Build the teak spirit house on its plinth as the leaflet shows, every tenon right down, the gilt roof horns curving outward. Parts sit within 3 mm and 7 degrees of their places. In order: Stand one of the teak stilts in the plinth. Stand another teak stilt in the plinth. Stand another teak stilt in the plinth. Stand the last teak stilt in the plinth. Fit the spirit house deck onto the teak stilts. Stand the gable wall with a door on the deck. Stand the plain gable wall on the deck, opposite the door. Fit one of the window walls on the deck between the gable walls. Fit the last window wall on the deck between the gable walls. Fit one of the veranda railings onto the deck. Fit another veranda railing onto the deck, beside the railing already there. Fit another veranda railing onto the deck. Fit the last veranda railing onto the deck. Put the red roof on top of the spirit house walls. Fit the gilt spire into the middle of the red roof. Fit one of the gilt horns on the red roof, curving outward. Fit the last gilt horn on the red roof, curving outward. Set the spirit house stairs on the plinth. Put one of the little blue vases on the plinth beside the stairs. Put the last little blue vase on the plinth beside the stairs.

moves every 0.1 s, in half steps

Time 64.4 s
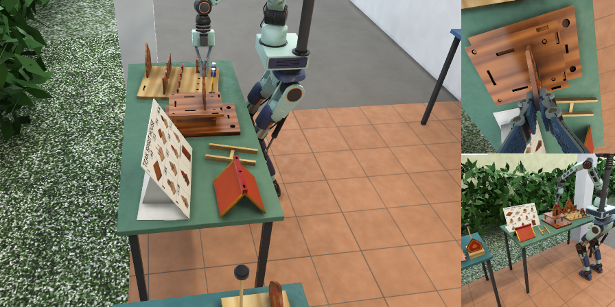C540 R477729662502598479599500512006e545618710

hold
hold
R500500500
R500500500500500500500
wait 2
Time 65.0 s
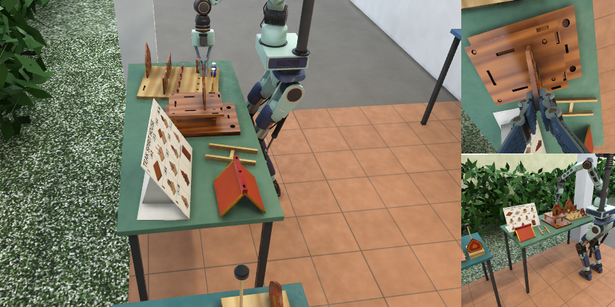C540 R477729662502598479599500512006e545618710

R500500500500500500521
hold
hold
hold
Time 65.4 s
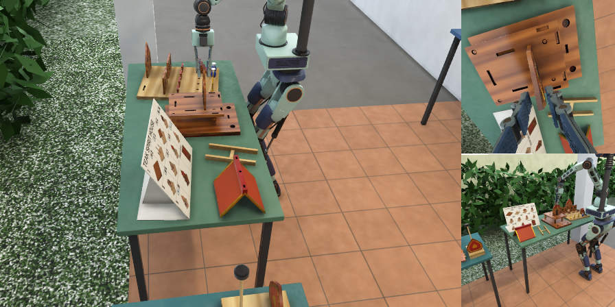C540 R477729662502598479599500512028e545618710

hold
R500492500
R500480500502500501500
R500454500
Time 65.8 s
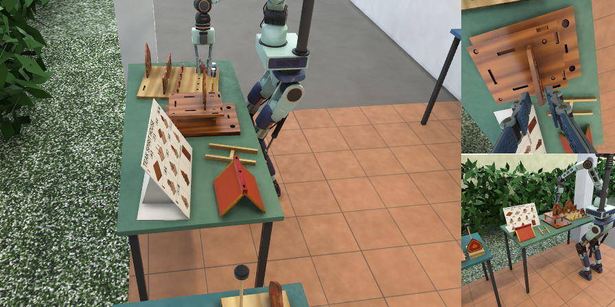C540 R477726662502598480599500512028e546618711

R500426500
R488410516
R470410540
R446434567501500498500
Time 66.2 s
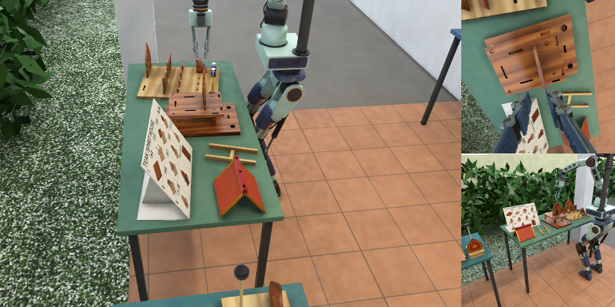C540 R473707668501598480599501512028e548613718

R429466590504502498500
R419494602506504500500
R419506604507504501500e456514493
R422514604507504501500e450518490
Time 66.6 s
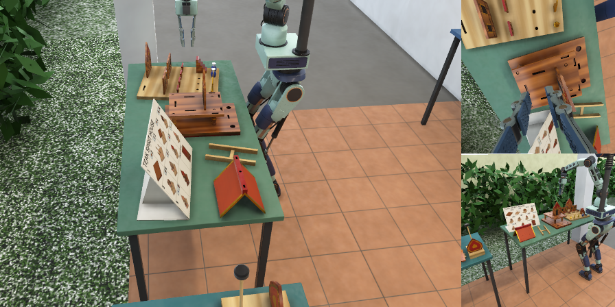C540 R455705690501599484600500509028e539615720

R420518603506504502500e444522494
R420522603506504502500
R420524603507504501500
R420526603507504501500
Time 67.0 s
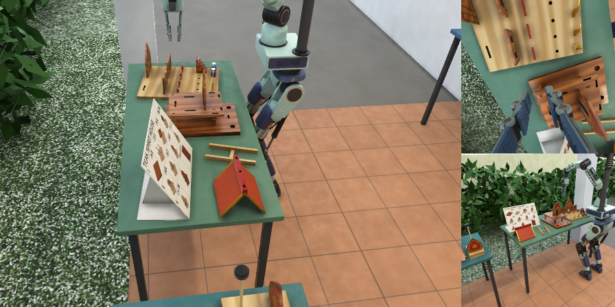C540 R437710713501599488600500507028e525621719

R421528601507504501500
R421532601507504501500
R420534603507504504500
R423536600507504504500
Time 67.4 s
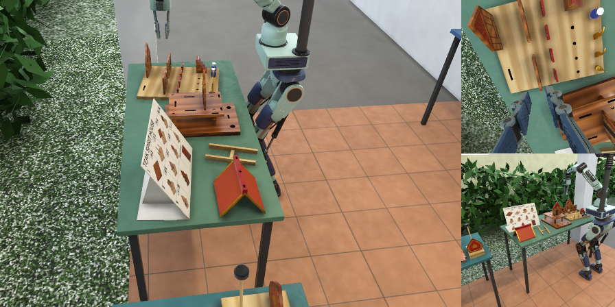C540 R420717736500600493600500504028e507630724

R423538600506504502500
R423542597506504502500e422568540
R424544598507504501500
R425548594506502502500
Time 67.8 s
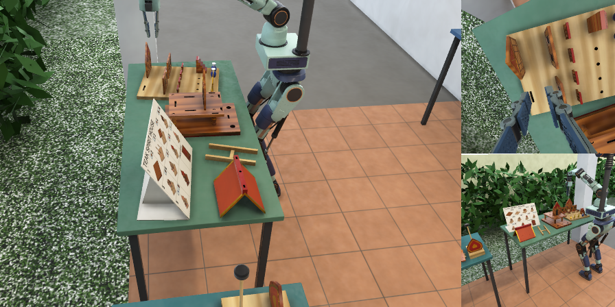C540 R403726758501600498600499501028e489646734

R430552588503502503500
R447550566503502503500
R464544543
R481526518
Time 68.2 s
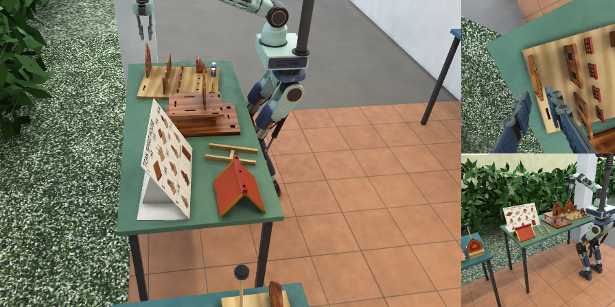C540 R394737771500600500600500500028e479662748

R493510505
R498500499
hold
R500500500
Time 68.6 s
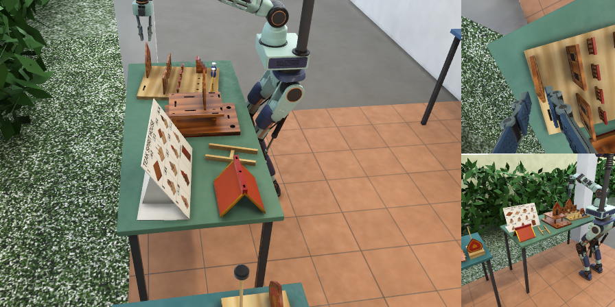C540 R393737771499600500600501500028e478663748

R500512500
R498526499
R497540500
R497548500
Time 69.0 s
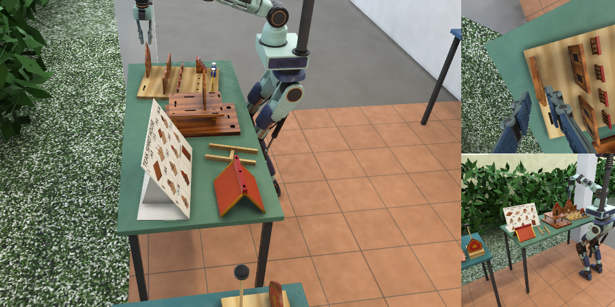C540 R393742771499600500600501500028e478665748

R500546500
R501538498
R500524500
R500510500
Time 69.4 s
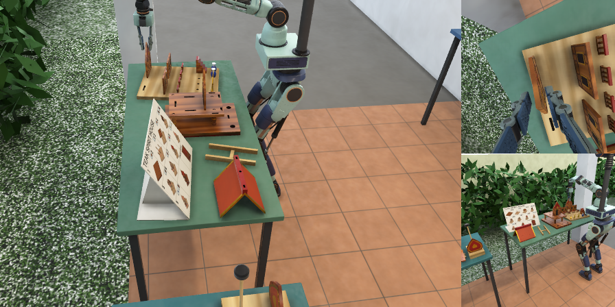C540 R393751771499600500600501500028e477667747

hold
R500498500
R500498500500500500472
hold
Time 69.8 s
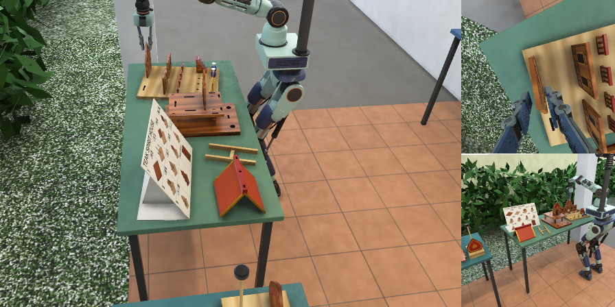C540 R393751771499600500600501500022e477667747

hold
hold
hold
hold
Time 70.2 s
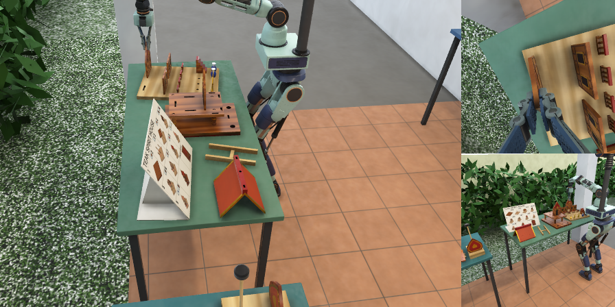C540 R393751771499600500600501500007e477667747

hold
R500492500
R500480500
R501460496
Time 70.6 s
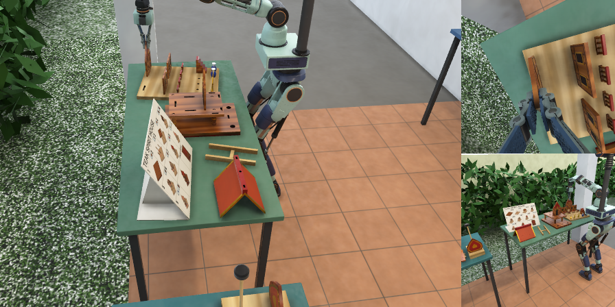C540 R393749771499600500600501500006e477666747

R505446488
R516436464
R530426436500498500500e533442444
R540426410
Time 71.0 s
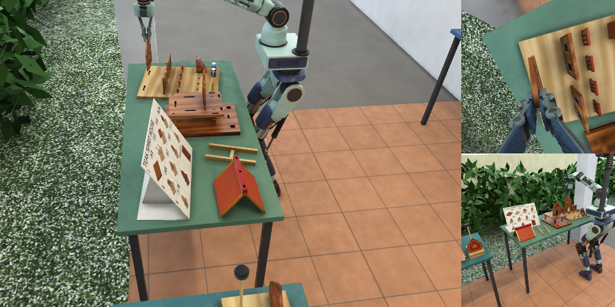C540 R396735763499600499600501501006e482657741

R546436396501496498500
R550448392
R551456390500496497500
R551460388500496497500
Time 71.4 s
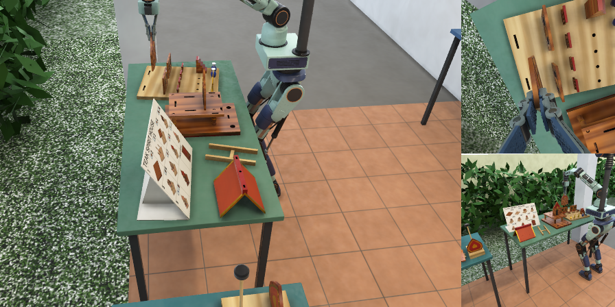C540 R408722736499600500600501504006e494644726

R551466385498496499500
R551470385500496500500e556472445
R552474386500496500500e552480447
R552478386500496497500
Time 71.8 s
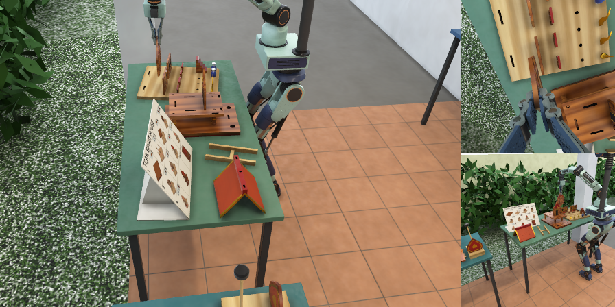C540 R420716711499600500600501507006e507637714

R553480382498496499500
R552486381498496499500
R552490383500496500500
R552498383500496500500
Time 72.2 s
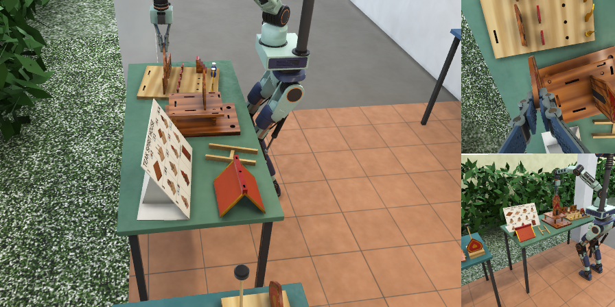C540 R431713685499600500600501510006e516635705

R553504382498496499500
R548518388498496499500
R545534398e523526456
R534542426500498500500
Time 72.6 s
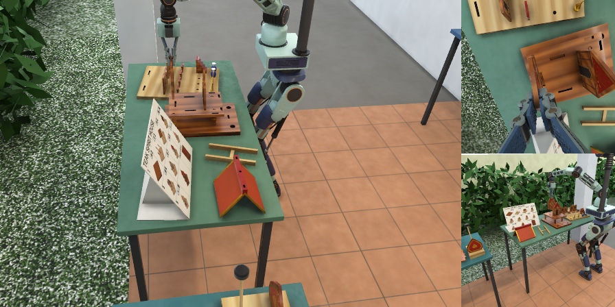C540 R442718661500600500599500512006e522639696

R517544459
R505532486
hold
hold
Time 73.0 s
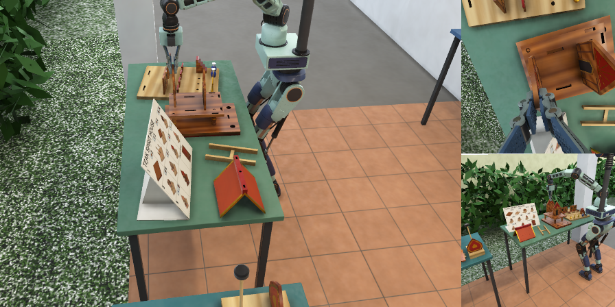C540 R443724658500600500599500512006e523642693

hold
hold
R502502501
R503508500
R501510498499500502500
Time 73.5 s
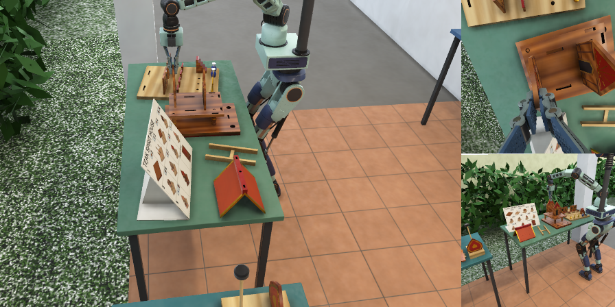C540 R444725658499600500599501512006e524642693

R501510498
R500510500
R500512500
R500512500
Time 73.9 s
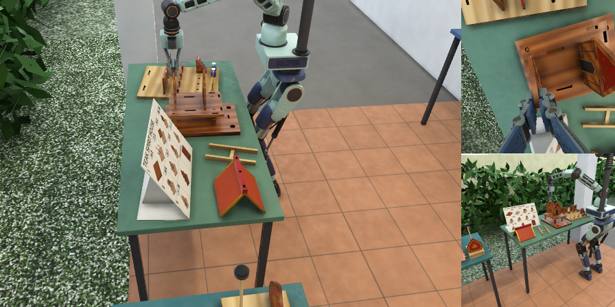C540 R444727657499600499599501512006e524642692

R499510502
R499510502
R500510500
R500510500
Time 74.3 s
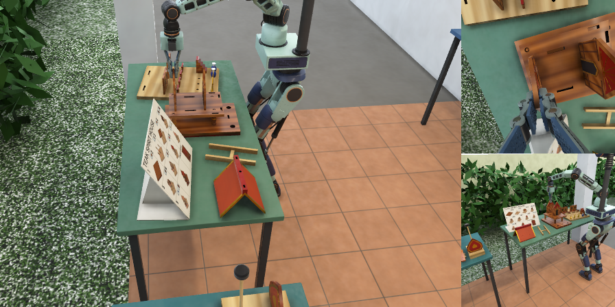C540 R444729658499600499599501512006e524643692

hold
hold
R498500499
hold
hold
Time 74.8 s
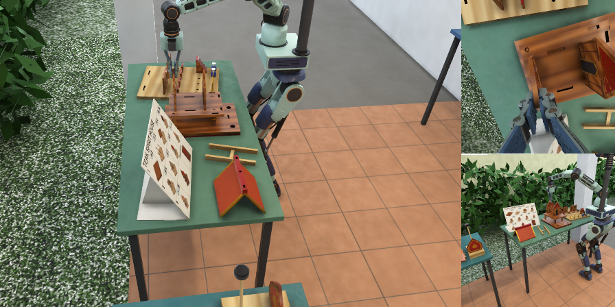C540 R444729657499600499599501512006e524643692

hold
R500502500500500500521
hold
hold
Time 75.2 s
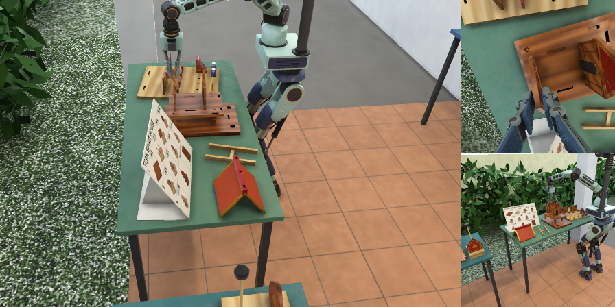C540 R444730658499600499599501512022e523643692

hold
R500498500
R500490500
R500480500
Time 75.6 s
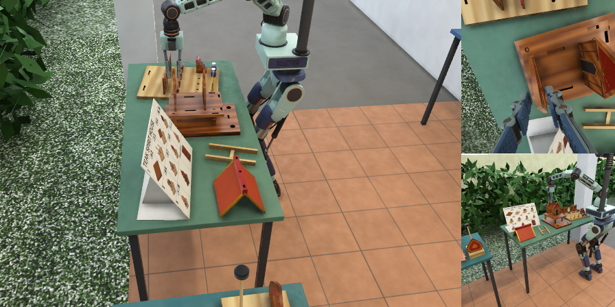C540 R444729657499600499599501512028e524643692

R500458500
R499438504
R492436525
R483452552
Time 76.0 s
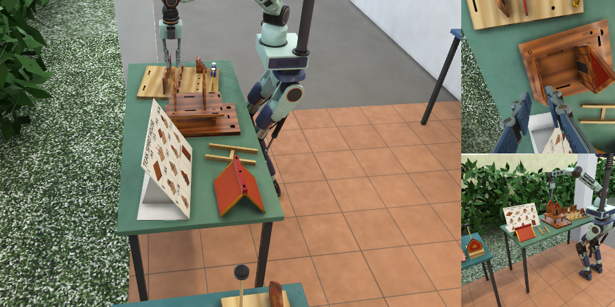C540 R443717660499600499599501513028e524639695

R474486581500502500500
R468520603500504500500
R469540608500506500500
R466546608500506500500e479496521
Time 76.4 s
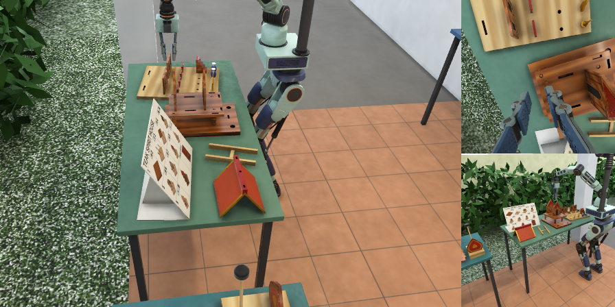C540 R436720683499600499600501509028e521634702

R467548607500506500500
R467554604501506498500
R470558601501506498500
R468562600502506501500
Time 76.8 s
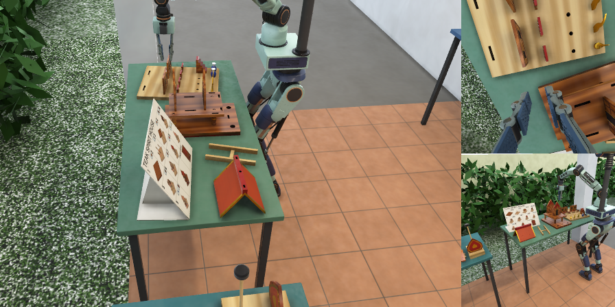C540 R429733706500600499600500505028e514636707

R469566595502506501500
R473572588500506500500
R475580577
R481582564502504501500e458540508
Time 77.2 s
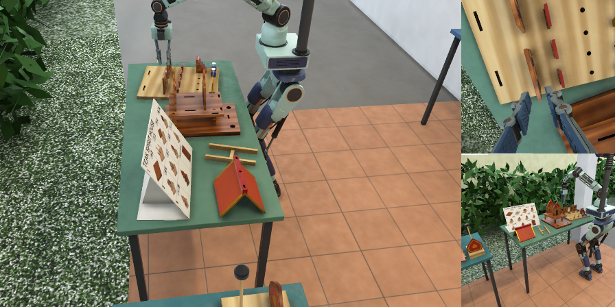C540 R423750725500600499600500501028e503642713

R488570538
R495554517
R498528506
hold
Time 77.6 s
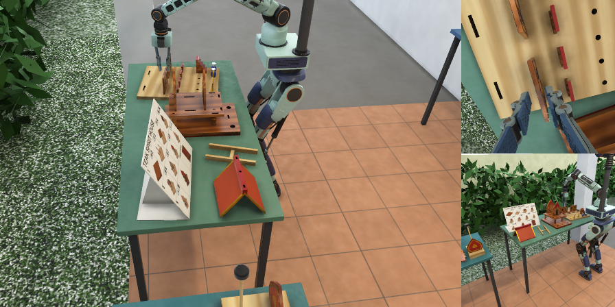C540 R421759729500600500600500500028e498648713

R501500498
hold
hold
hold
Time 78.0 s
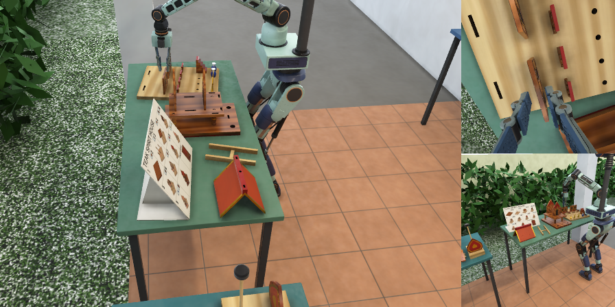C540 R422759728499600500600501500028e498647713

R500512500
R500526497
R500536497
R500538500
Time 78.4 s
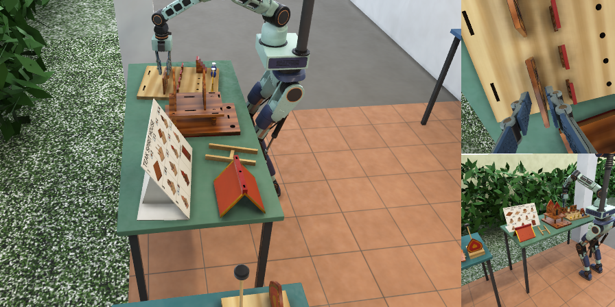C540 R422765728499600500600501500028e496650713

R500536503
R499530502
R498516499
hold
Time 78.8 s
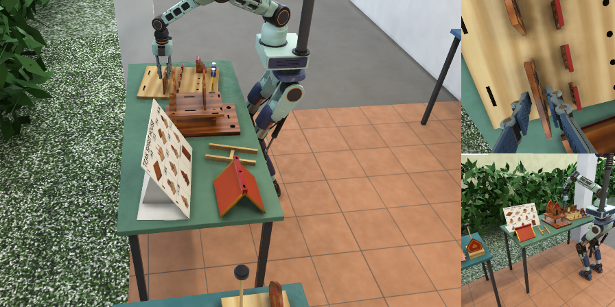C540 R421770728500600500600500500028e494653713

hold
hold
R500500500500500500472
hold
hold
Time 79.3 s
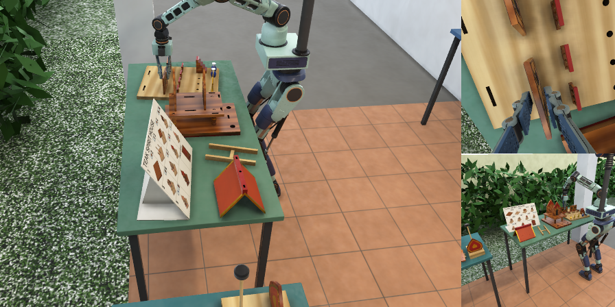C540 R422770728499600500600501500019e494653713

hold
hold
hold
hold
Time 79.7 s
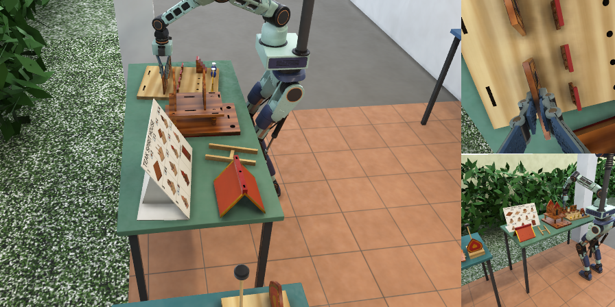C540 R422770728499600500600501500006e494653713

hold
R500492500
R500480500
R501464498500498500500
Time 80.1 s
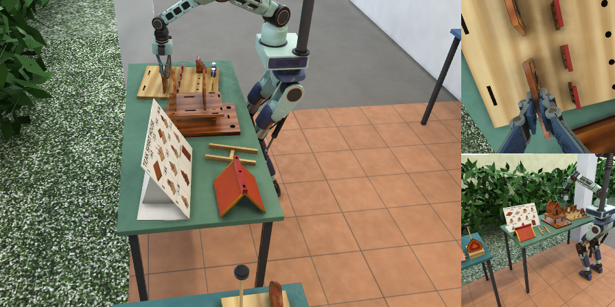C540 R422769728500600500600500500006e495652713

R504448495500494500500
R512432486500482500500
R525422474500462500500
R533420462501446498500
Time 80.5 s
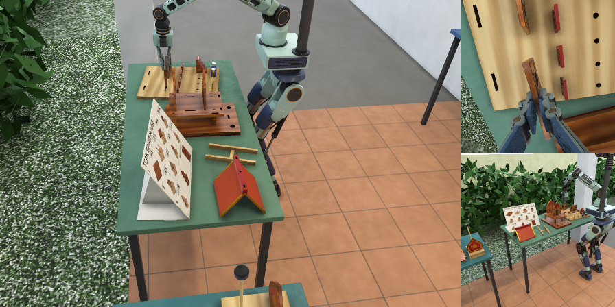C540 R424754725499600499599501516006e502642713

R538434456501440498500e547452498
R542446449500436497500e548456497
R546454447500438497500
R547458443498438499500
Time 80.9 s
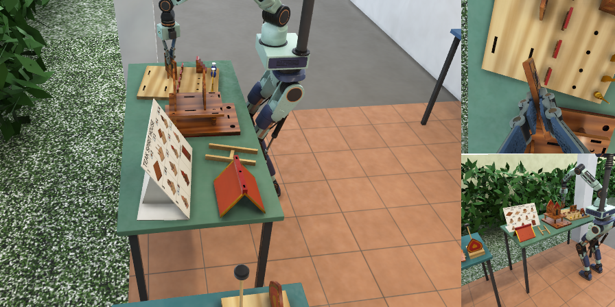C540 R434741714500600500581500559006e512632713

R549464442500438500500
R550472437500436500500
R551480436501438498500
R551488433500438497500
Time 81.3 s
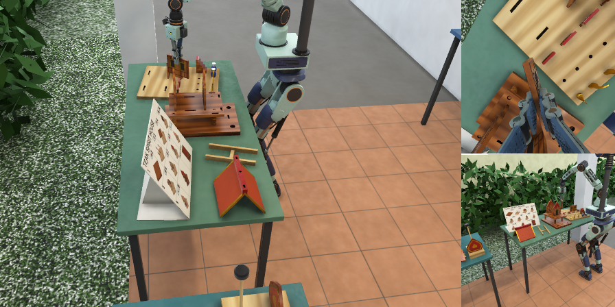C540 R443735703499600500549501587006e522624715

R550496432498438499500
R548510430500440500500
R545528428500444500500
R534538437498456499500
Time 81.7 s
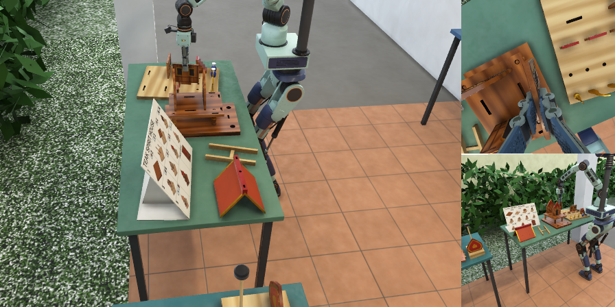C540 R455737685499600500500500600006e527623713

R520544453498474499500
R510534474498490499500
R504514490
R501502498
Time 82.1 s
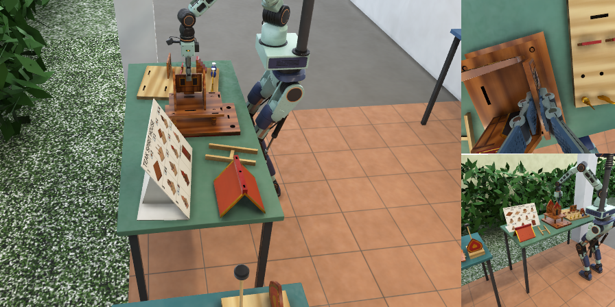C540 R458744679500600500487500599006e525626710

hold
hold
R500500497
R501502493499500502500
R501504490
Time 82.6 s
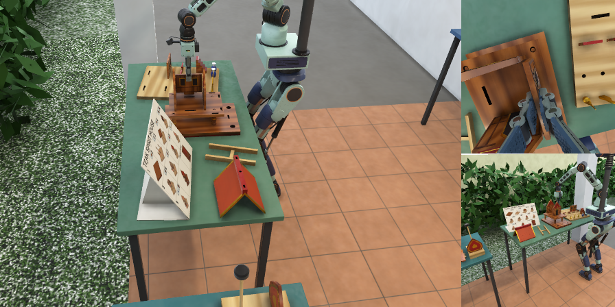C540 R458744678500600499488501599006e525626710

R501502490
R502500489
R502500489
R501502490
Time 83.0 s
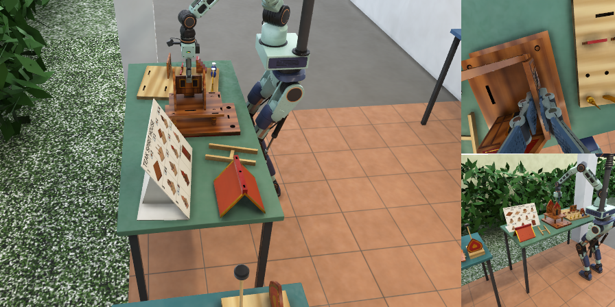C540 R459745675499600499488501599006e525627708

R500506494e502506491
R500510500e499506492
R500512500e497506495
R500510500e497504497
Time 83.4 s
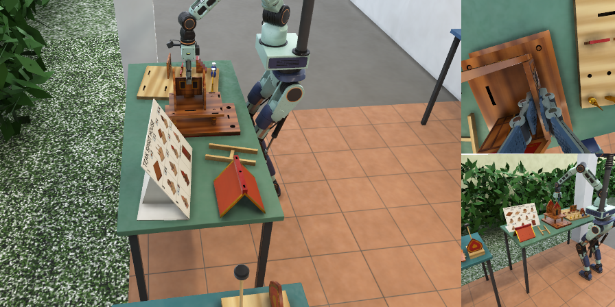C540 R459747675500600499488501599006e525628707

R500510500e497504497
R500510500e497504497
R500512500e497504497
R500508500e497504497
